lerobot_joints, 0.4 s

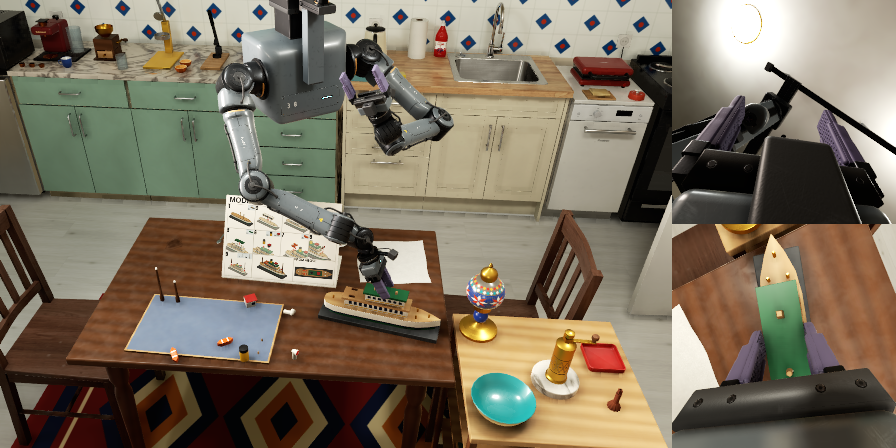R joints 41 13 -61 62 -39 -34 -126, 576 -5 144, 35 32 -88, 66 -75 -1, 49. L joints 51 30 -71 116 44 36 -139, 384 -10 795, -12 -45 88, 78 50 37, 94. Torso joints 617. Base. Camera 1710 -924 1379, -70 44 -56, 53 85 1
{"right_j1.pos": 40.5, "right_j2.pos": 13.3, "right_j3.pos": -61.3, "right_j4.pos": 62.0, "right_j5.pos": -38.8, "right_j6.pos": -34.4, "right_j7.pos": -125.5, "right_grip.pos": 52, "left_j1.pos": 51.1, "left_j2.pos": 30.1, "left_j3.pos": -71.3, "left_j4.pos": 116.5, "left_j5.pos": 44.0, "left_j6.pos": 36.4, "left_j7.pos": -138.9, "left_grip.pos": 100, "t1.pos": 616.9, "forward.pos": 0.0, "left.pos": 0.0, "turn_left.pos": 0.0}

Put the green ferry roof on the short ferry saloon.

{"right_j1.pos": 40.3, "right_j2.pos": 13.0, "right_j3.pos": -61.9, "right_j4.pos": 61.0, "right_j5.pos": -37.7, "right_j6.pos": -33.7, "right_j7.pos": -126.2, "right_grip.pos": 41, "left_j1.pos": 51.1, "left_j2.pos": 30.1, "left_j3.pos": -71.3, "left_j4.pos": 116.5, "left_j5.pos": 44.0, "left_j6.pos": 36.4, "left_j7.pos": -139.0, "left_grip.pos": 100, "t1.pos": 616.8, "forward.pos": 0.0, "left.pos": 0.2, "turn_left.pos": 0.0}
